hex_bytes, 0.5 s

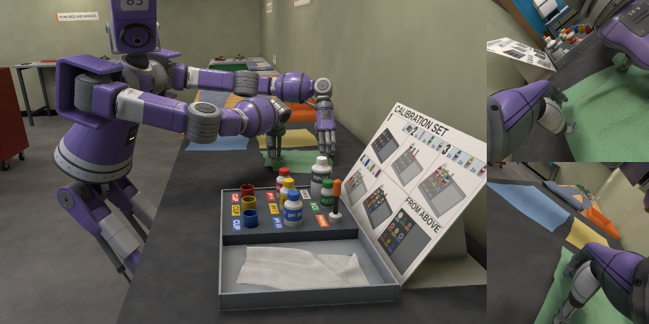R 90 466 1269, 0 100 2, 2 -2 100, 65, tips 9 -14 122, 21 63 124, 4 70 125, -13 68 122. L 268 435 1250, 0 100 1, 4 -1 100, 56, tips 17 -33 124, 21 -101 125, 4 -106 125, -12 -107 122. Base. Camera 480, -1 36 93, 100 3 0

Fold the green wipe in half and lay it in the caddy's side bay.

8008008008008008004ED8008008008008008008008008008008008008198348B57F081084865D80080080080E7DB7F3800800800800800800800800800
